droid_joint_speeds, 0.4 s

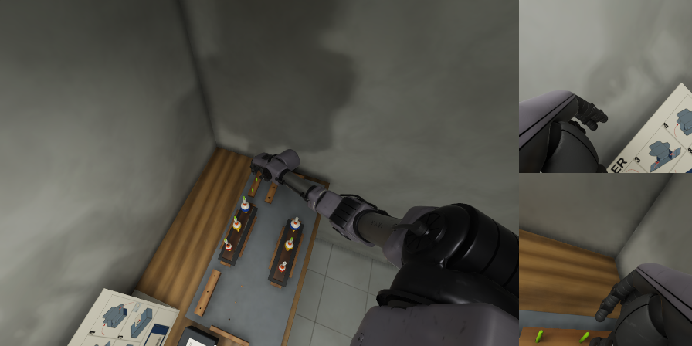R joints 10 22 60 33 -34 -3, 500 -464 84, 5 12 -99, 98 -21 3, 9, tips 15 30 125, 22 63 126, 5 44 74, -11 40 66, -27 37 59. L joints 3 26 131 21 -94 17, 450 340 396, 0 0 -100, -100 0 0, 96, tips 15 12 123, 26 -105 124, 5 -106 125, -16 -106 122, -40 -102 103. Torso joints 751. Base. Head -54 60. Camera 199 -54 987, 29 -40 -87, -81 -58 0

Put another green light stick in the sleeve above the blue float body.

[0.02, -0.02, -0.03, 0.00, 0.02, -0.01, 0.92, 0.000, 0.000, 0.000, 0.000, 0.000, 0.000, 0.000, 0.000, 0.000, 0.000, 0.000, 0.000, 0.000, 0.000, 0.000, 0.00, 0.01, 0.00, 0.00, 0.00, 0.00, 0.00, 0.000, 0.000, 0.000, 0.000, 0.000, 0.000, 0.000, 0.000, 0.000, 0.000, 0.000, 0.000, 0.000, 0.000, 0.000, 0.000, 0.000, 0.000, 0.000, 0.00, 0.00]
